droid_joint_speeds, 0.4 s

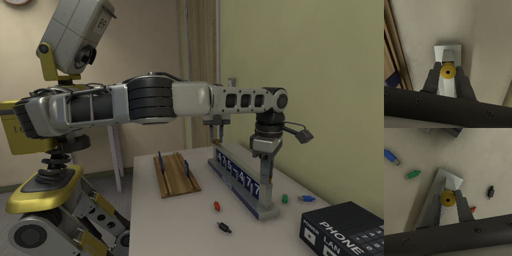R joints 99 36 -110 51 -75 84 63, 584 -335 117, 0 0 -100, -76 -65 0, 26. L joints 97 -4 -108 38 -70 84 -63, 574 7 116, 0 0 -100, 97 -24 0, 26. Torso joints 361. Base. Camera 278 -754 392, 23 94 -26, 97 -25 -4

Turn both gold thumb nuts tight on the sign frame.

[0.01, -0.01, -0.04, 0.00, 0.03, -0.02, 1.37, 0.85, -0.03, 0.01, 0.09, -0.01, -0.09, 0.03, -1.34, 0.85, 0.000, 0.000, 0.000, 0.000]
